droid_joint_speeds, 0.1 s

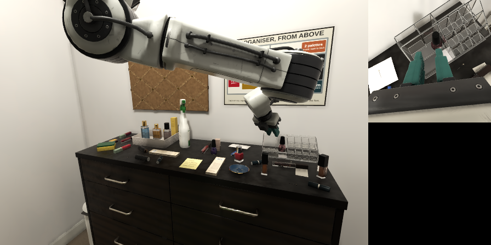R joints 51 74 -93 78 -138 52 51, 1009 -111 117, 68 -12 -72, -16 -99 1, 24. Torso joints 563. Base. Camera 138 -350 361, 73 65 -22, 66 -75 -5

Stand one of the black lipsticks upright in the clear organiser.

[0.17, 0.14, -0.23, 0.56, 0.64, -0.16, -0.85, 0.55, 0.000, 0.000, 0.000, 0.00]
